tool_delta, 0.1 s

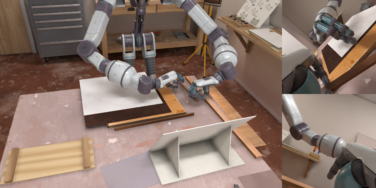R 254 812 1275, 65 67 36, 68 -73 11, 15, tips 22 33 153, 23 83 155, 9 54 93. L 336 847 1154, -28 92 -26, 95 31 9, 3, tips 24 -40 133, 27 -72 136, 9 -55 79. Base. Camera 1678, 1 57 82, 100 -2 0

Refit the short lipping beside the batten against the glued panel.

R500500506500500500501t500499500i500500500m499500500 L500500500511500499497t501491496i502509496m500500500 B500500500
